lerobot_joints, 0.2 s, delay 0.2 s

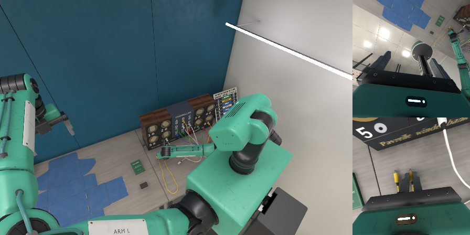R joints 28 13 -53 66 2 -64 72, 643 -147 17, 45 -19 -87, -39 -92 0, 11. L joints -18 137 33 87 134 -98 21, 528 399 780, 0 0 -100, 0 -100 0, 110. Torso joints 867. Base. Camera -34 391 1283, 50 -50 -70, -70 -71 1
{"right_j1.pos": 28.0, "right_j2.pos": 13.2, "right_j3.pos": -53.1, "right_j4.pos": 65.9, "right_j5.pos": 1.9, "right_j6.pos": -64.3, "right_j7.pos": 72.2, "right_grip.pos": 10, "left_j1.pos": -17.9, "left_j2.pos": 136.7, "left_j3.pos": 33.0, "left_j4.pos": 86.9, "left_j5.pos": 133.9, "left_j6.pos": -97.7, "left_j7.pos": 21.3, "left_grip.pos": 100, "t1.pos": 867.1, "forward.pos": 0.0, "left.pos": 0.0, "turn_left.pos": 0.0}

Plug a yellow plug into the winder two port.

{"right_j1.pos": 28.3, "right_j2.pos": 16.0, "right_j3.pos": -51.5, "right_j4.pos": 75.6, "right_j5.pos": 4.0, "right_j6.pos": -71.7, "right_j7.pos": 69.6, "right_grip.pos": 0, "left_j1.pos": -17.8, "left_j2.pos": 136.7, "left_j3.pos": 33.0, "left_j4.pos": 87.0, "left_j5.pos": 133.9, "left_j6.pos": -97.7, "left_j7.pos": 21.3, "left_grip.pos": 100, "t1.pos": 867.2, "forward.pos": 0.0, "left.pos": 0.0, "turn_left.pos": 0.0}
